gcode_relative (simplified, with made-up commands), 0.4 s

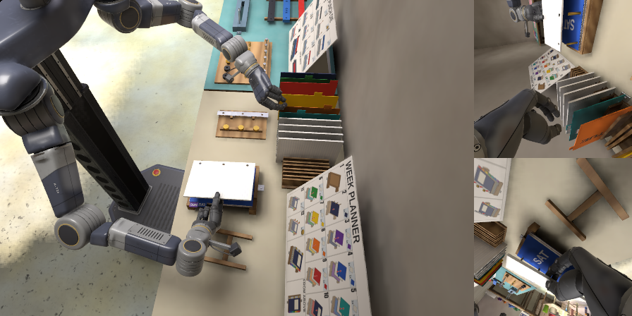R 490 -169 124, -13 99 4, 0 4 -100, 0, tips 15 38 124, 23 52 125, 6 53 124, -10 42 56, -22 41 51. L 610 189 203, 84 15 -52, -17 99 1, 11, tips 15 -34 125, 24 -60 126, 6 -59 126, -10 -40 66, -21 -39 60. Base. Camera 694 -528 956, -19 52 -84, 96 28 -5

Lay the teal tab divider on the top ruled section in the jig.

T1 G91 G1 X0.0 Y0.0 Z0.0 A0.0 B0.0 C0.0 S0.0
T2 G91 G1 X0.8 Y1.2 Z-8.9 A-0.4 B-0.9 C0.5 S10.9
